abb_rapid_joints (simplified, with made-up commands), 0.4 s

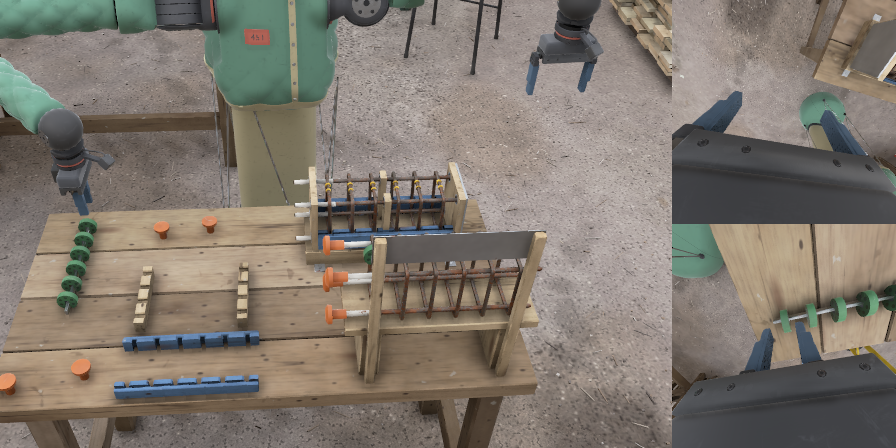R joints 116 83 -122 126 -91 82 -45, 559 -466 88, 0 2 -100, 100 -6 0, 32. L joints 12 105 1 113 109 -95 23, 555 605 330, 0 0 -100, 0 -100 0, 110. Torso joints 606. Base. Camera 1837 -66 1154, -73 10 -68, 13 99 2
T_ROB_R: MoveAbsJ [116.2,83.4,-122.4,126.4,-90.8,82.3,-44.6], v10, fine, tool0;
T_ROB_R: g_MoveTo 32.2;
T_ROB_L: MoveAbsJ [11.5,105.2,0.8,113.4,108.7,-95.1,22.8], v10, fine, tool0;
T_ROB_L: g_MoveTo 110.0;
Set_torso [606.5];
Set_base [0.0,0.0,0.0];

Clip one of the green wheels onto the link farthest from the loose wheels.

T_ROB_R: MoveAbsJ [115.0,84.0,-122.0,126.3,-92.1,82.0,-45.1], v30, fine, tool0;
Set_base [0.0,0.1,0.0];
